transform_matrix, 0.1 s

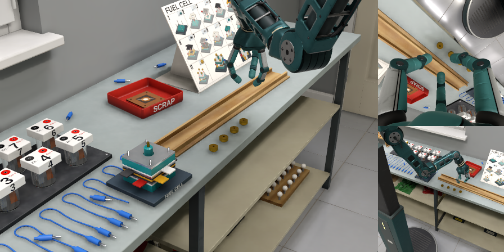R 450 -274 151, 1 0 -100, -25 97 0, 41, tips 0 -29 153, 25 14 153, -25 14 152. Base. Camera -244 933 744, 53 -70 -48, -80 -60 0
matrix: -0.968 -0.250 0.008 0.450 -0.250 0.968 0.000 -0.274 -0.008 -0.002 -1.000 0.151; gripper: 0.041; thumb: 0.000 -0.029 0.153; index: 0.025 0.014 0.153; middle: -0.025 0.014 0.152
base: 0.000 0.000 0.000

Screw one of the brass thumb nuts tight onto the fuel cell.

matrix: -0.970 -0.243 0.001 0.458 -0.243 0.970 0.000 -0.274 -0.001 -0.001 -1.000 0.147; index: 0.025 0.015 0.153; middle: -0.025 0.015 0.153
base: -0.001 0.000 -0.001
